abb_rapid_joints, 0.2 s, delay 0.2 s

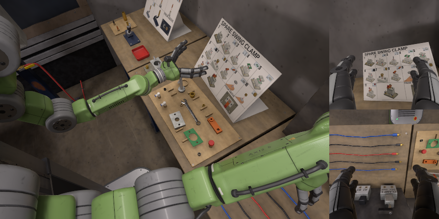R joints 14 9 72 32 120 147 16, 561 -320 268, 0 0 -100, 0 100 0, 126, tips 18 -74 147, 18 74 147, -18 74 147, -18 -74 147. L joints -1 -32 45 77 68 3 8, 623 198 266, 100 2 2, 3 -97 -22, 126, tips 18 74 147, 18 -74 147, -18 -74 147, -18 74 147. Torso joints 820. Base. Camera 299 -316 817, 15 53 -83, 88 -46 -14
T_ROB_R: MoveAbsJ [14.3,9.0,71.5,31.9,120.3,147.4,16.0], vmax, fine, tool0;
T_ROB_R: g_MoveTo 126.1;
T_ROB_R: Set_thumb [18.4,-73.8,146.7];
T_ROB_R: Set_index [18.4,73.7,146.7];
T_ROB_R: Set_middle [-18.4,73.7,146.7];
T_ROB_R: Set_ring [-18.4,-73.7,146.7];
T_ROB_L: MoveAbsJ [-1.1,-32.1,45.4,76.9,67.5,3.0,8.0], vmax, fine, tool0;
T_ROB_L: g_MoveTo 126.1;
T_ROB_L: Set_thumb [18.4,74.0,146.6];
T_ROB_L: Set_index [18.4,-74.0,146.6];
T_ROB_L: Set_middle [-18.4,-74.0,146.6];
T_ROB_L: Set_ring [-18.4,74.0,146.6];
Set_torso [819.9];
Set_base [0.0,0.0,0.0];

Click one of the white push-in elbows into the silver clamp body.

T_ROB_R: MoveAbsJ [14.3,9.0,71.3,32.1,120.4,147.3,16.1], vmax, fine, tool0;
T_ROB_L: MoveAbsJ [-5.3,-30.1,45.0,73.6,77.9,39.9,-17.2], vmax, fine, tool0;
T_ROB_L: Set_index [18.4,-74.1,146.5];
T_ROB_L: Set_middle [-18.4,-74.1,146.5];
T_ROB_L: Set_ring [-18.4,74.1,146.5];
Set_torso [820.7];
Set_base [-0.1,0.2,0.0];
